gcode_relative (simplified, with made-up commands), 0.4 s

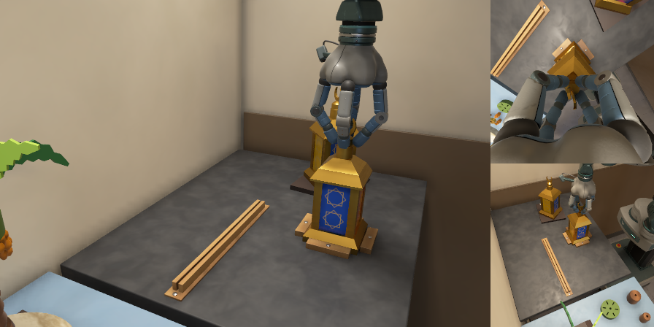R 462 -40 206, 0 0 -100, -100 -7 0, 22, tips 0 -20 157, 21 0 157, 0 21 158, -21 0 157. Base. Camera 332 645 414, 41 -84 -36, -90 -44 1

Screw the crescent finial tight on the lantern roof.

G91 G1 X0.6 Y0.4 Z0.9 A0.1 B-0.2 C35.4 S27.3
M100 (thumb) 0.0 -2.5 0.4
M100 (index) 2.7 0.0 0.3
M100 (middle) 0.0 1.8 0.3
M100 (ring) -1.8 0.0 -0.7
